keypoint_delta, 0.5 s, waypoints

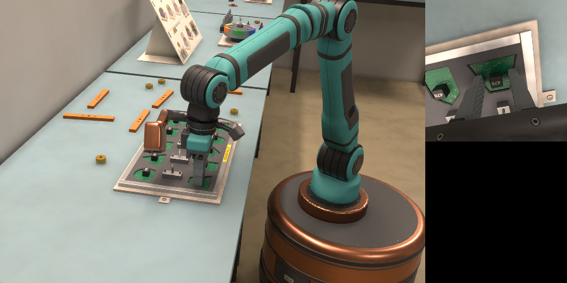R 4 615 1052, 0 100 0, -16 0 -99, 34. Camera 647, 3 44 90, 100 -6 0

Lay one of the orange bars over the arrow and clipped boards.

R476453545493499507510500496
